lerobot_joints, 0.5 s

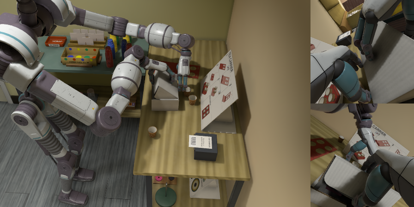R joints 64 8 -79 102 7 -90 75, 610 232 136, 17 2 -98, 98 12 17, 87, tips 21 4 153, 30 111 154, 6 111 154. L joints 56 41 -42 75 89 -79 -61, 715 272 93, -8 -1 -100, -19 98 1, 78, tips 21 -9 153, 29 -107 154, 6 -107 154. Torso joints 546. Base. Camera 737 -1114 1279, -9 71 -70, 99 12 0
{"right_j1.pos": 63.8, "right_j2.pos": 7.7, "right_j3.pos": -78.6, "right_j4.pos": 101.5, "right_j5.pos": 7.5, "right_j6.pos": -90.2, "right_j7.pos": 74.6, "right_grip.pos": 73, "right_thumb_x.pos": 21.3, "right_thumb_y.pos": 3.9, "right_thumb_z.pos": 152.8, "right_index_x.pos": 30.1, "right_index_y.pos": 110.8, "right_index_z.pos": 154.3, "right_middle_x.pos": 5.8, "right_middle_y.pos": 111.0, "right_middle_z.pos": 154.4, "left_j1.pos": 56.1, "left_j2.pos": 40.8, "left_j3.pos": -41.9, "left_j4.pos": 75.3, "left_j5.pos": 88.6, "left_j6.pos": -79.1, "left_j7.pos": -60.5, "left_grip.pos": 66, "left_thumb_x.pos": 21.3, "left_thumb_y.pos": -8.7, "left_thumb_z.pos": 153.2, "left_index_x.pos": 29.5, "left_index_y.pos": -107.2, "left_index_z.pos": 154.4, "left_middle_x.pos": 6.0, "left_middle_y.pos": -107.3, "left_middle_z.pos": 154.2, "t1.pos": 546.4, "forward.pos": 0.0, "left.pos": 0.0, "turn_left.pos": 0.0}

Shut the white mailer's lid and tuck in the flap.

{"right_j1.pos": 62.7, "right_j2.pos": 9.0, "right_j3.pos": -83.0, "right_j4.pos": 103.6, "right_j5.pos": -1.8, "right_j6.pos": -88.9, "right_j7.pos": 79.0, "right_grip.pos": 60, "right_thumb_x.pos": 20.3, "right_thumb_y.pos": 8.9, "right_thumb_z.pos": 153.8, "right_index_x.pos": 29.1, "right_index_y.pos": 109.8, "right_index_z.pos": 155.3, "right_middle_x.pos": 5.8, "right_middle_y.pos": 109.8, "right_middle_z.pos": 154.6, "left_j1.pos": 56.3, "left_j2.pos": 40.9, "left_j3.pos": -41.8, "left_j4.pos": 75.4, "left_j5.pos": 88.6, "left_j6.pos": -79.1, "left_j7.pos": -60.4, "left_grip.pos": 66, "left_thumb_x.pos": 22.0, "left_thumb_y.pos": -8.8, "left_thumb_z.pos": 152.4, "left_index_x.pos": 29.7, "left_index_y.pos": -106.6, "left_index_z.pos": 154.4, "left_middle_x.pos": 6.0, "left_middle_y.pos": -106.8, "left_middle_z.pos": 154.3, "t1.pos": 545.7, "forward.pos": 0.1, "left.pos": -0.1, "turn_left.pos": 0.0}
